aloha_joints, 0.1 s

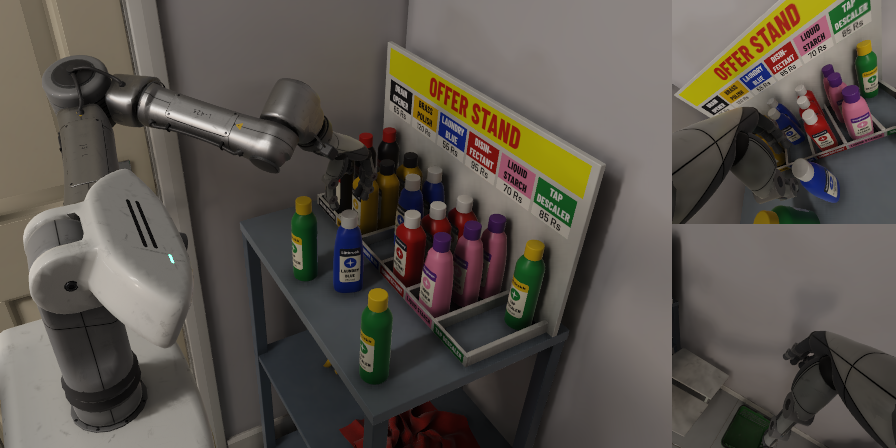R joints 15 127 16 103 120 -74 26, 488 -465 436, 0 0 -100, 100 0 0, 104, tips 9 -10 133, 25 112 135, 7 113 135, -11 113 131. L joints 109 106 -101 138 72 -67 73, 523 410 206, 1 0 -100, -97 -25 -1, 47, tips 13 -19 134, 25 -82 136, 7 -82 135, -11 -44 71. Torso joints 652. Base. Camera 68 -439 826, 37 73 -58, 89 -45 0
[1.909, 1.856, -1.770, 2.403, 1.248, -1.173, 1.268, 0.45, 0.013, -0.019, 0.134, 0.025, -0.082, 0.136, 0.007, -0.082, 0.135, -0.011, -0.044, 0.071, 0.267, 2.225, 0.275, 1.805, 2.095, -1.290, 0.448, 1.00, 0.009, -0.010, 0.133, 0.025, 0.112, 0.135, 0.007, 0.113, 0.135, -0.011, 0.113, 0.131, 0.652, 0.000, 0.000, 0.000]

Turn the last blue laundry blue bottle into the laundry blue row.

[1.908, 1.856, -1.764, 2.422, 1.261, -1.162, 1.243, 0.45, 0.014, -0.019, 0.134, 0.025, -0.082, 0.136, 0.007, -0.083, 0.135, -0.011, -0.043, 0.070, 0.268, 2.224, 0.275, 1.805, 2.094, -1.289, 0.449, 1.00, 0.009, -0.010, 0.133, 0.025, 0.112, 0.135, 0.007, 0.113, 0.135, -0.011, 0.113, 0.131, 0.652, 0.000, 0.000, 0.000]
